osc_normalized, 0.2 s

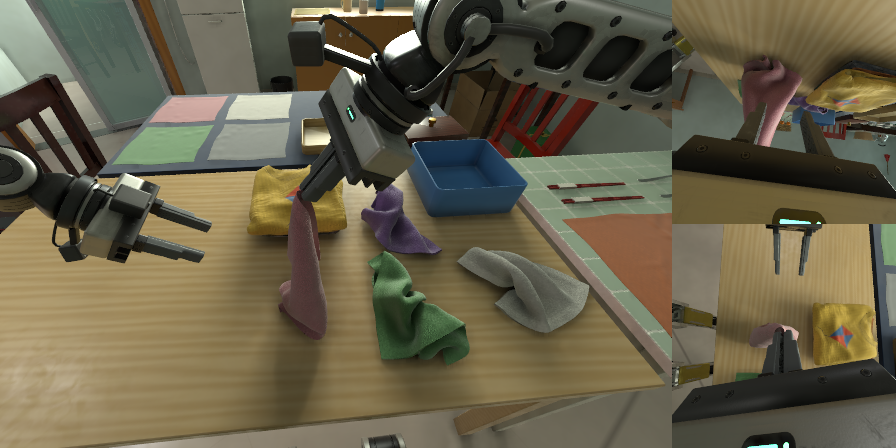R 381 -6 1029, 13 56 -82, 94 18 28, 2. L 414 176 919, 5 -77 -63, 100 1 6, 48. Base. Head -6 46. Camera 121 -8 1233, 69 -7 -72, -10 -99 0

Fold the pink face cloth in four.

[0.002, -0.040, 0.144, 0.012, 0.118, -0.097, 1.00, -0.025, 0.000, -0.015, -0.122, 0.025, -0.012, 0.11, 0.000, 0.000, 0.000, 0.000, 0.000]
